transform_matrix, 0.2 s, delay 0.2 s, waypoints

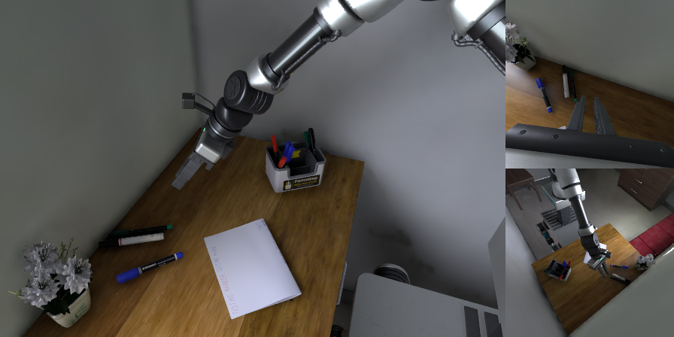R 705 -97 118, 55 13 -82, 21 -98 -2, 19. Camera 343 445 670, 26 -73 -64, -94 -34 1
matrix: 0.806 0.210 0.553 0.705 0.163 -0.978 0.132 -0.097 0.568 -0.016 -0.823 0.118; gripper: 0.019

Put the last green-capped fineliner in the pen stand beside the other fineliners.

matrix: 0.800 0.476 0.364 0.766 0.436 -0.879 0.192 -0.026 0.412 0.005 -0.911 0.076; gripper: 0.020
